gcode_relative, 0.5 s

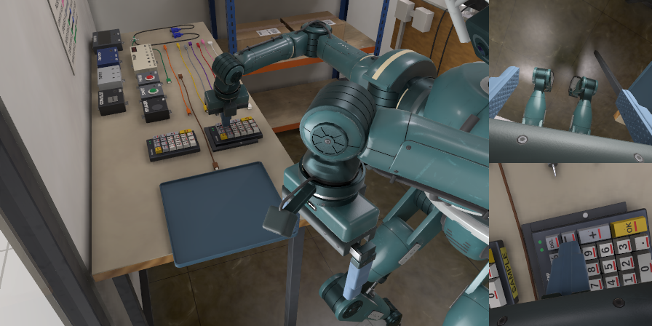R 288 -573 844, -8 -33 -94, -97 25 0, 0. L 479 41 1046, 0 0 -100, 0 -100 0, 110. Base. Camera 714 264 1465, -38 -67 -64, -85 53 -4

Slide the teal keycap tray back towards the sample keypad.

T1 G91 G1 X0.6 Y5.7 Z9.1 A0.5 B-0.1 C0.0 S3.6
